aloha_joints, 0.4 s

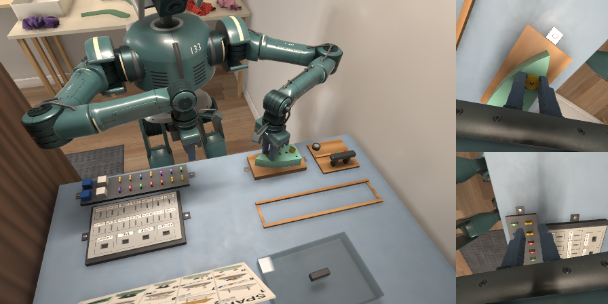R joints 98 25 -86 113 -80 94 -1, 359 -42 152, -1 -1 -100, 100 0 -1, 23. L joints 86 57 -89 122 87 -89 -10, 382 215 73, 0 0 -100, -97 -26 0, 20. Torso joints 372. Base. Camera 893 -123 743, -63 24 -74, 35 94 0
[1.509, 0.993, -1.554, 2.123, 1.524, -1.558, -0.176, 0.18, 1.707, 0.428, -1.505, 1.977, -1.402, 1.639, -0.012, 0.21, 0.372, 0.000, 0.000, 0.000]

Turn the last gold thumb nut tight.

[1.519, 0.992, -1.566, 2.121, 1.528, -1.553, -1.071, 0.11, 1.708, 0.428, -1.506, 1.978, -1.402, 1.639, -0.012, 0.21, 0.372, 0.000, 0.000, 0.000]
